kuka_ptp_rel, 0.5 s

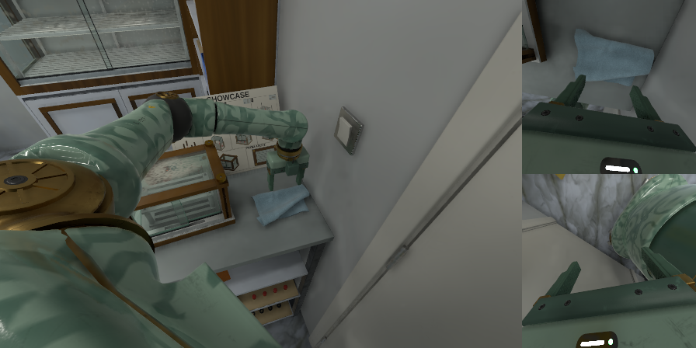R joints -38 9 -10 75 10 -39 5, -9 -254 641, 1 0 -100, -32 95 -1, 110. L joints 71 49 -88 77 105 -88 -65, 497 347 981, -1 0 -100, 86 -50 -1, 80. Torso joints 477. Base. Camera 87 56 1517, 51 49 -71, 69 -72 0

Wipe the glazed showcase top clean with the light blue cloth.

L: PTP_REL {A1 -6.80, A2 -6.82, A3 1.24, A4 -13.79, A5 -4.99, A6 8.32, A7 -9.36}
